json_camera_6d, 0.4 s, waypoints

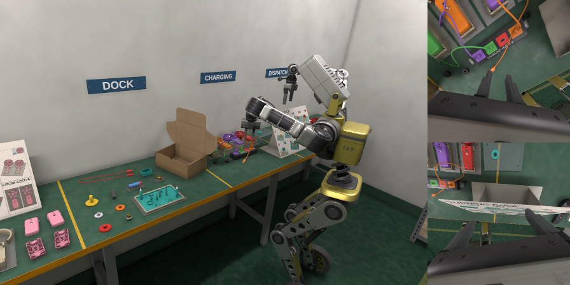R 493 -277 1698, -5 92 40, 56 -30 77, 110. L 214 -27 1542, -4 88 47, 99 10 -10, 29. Base. Camera 1507, 5 -92 -40
{"right": {"position": [0.493, -0.277, 1.698], "rotation": [-0.825, -0.262, 0.500, 0.562, -0.302, 0.770], "gripper": 0.110}, "left": {"position": [0.214, -0.027, 1.542], "rotation": [0.135, -0.459, 0.878, 0.990, 0.099, -0.101], "gripper": 0.029}, "base": [0.000, 0.000, 0.000]}

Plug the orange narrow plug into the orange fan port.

{"right": {"position": [0.493, -0.277, 1.698], "rotation": [-0.825, -0.262, 0.500, 0.562, -0.302, 0.770], "gripper": 0.110}, "left": {"position": [0.195, 0.038, 1.545], "rotation": [0.403, -0.088, 0.911, 0.900, 0.216, -0.378], "gripper": 0.029}, "base": [0.000, 0.000, 0.000]}
